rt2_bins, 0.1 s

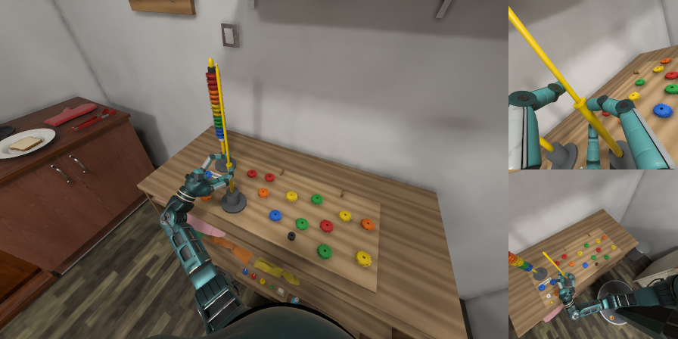R 500 287 220, 82 -57 1, -27 -41 -87, 57, tips 0 -52 152, -2 -1 144, -48 28 152. Base. Head 23 45. Camera 105 33 682, 65 28 -70, 40 -92 0

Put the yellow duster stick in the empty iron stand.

0 128 128 123 128 128 128 161 128 128 128 128 128 128 128 128 128 128 128 128 128 128
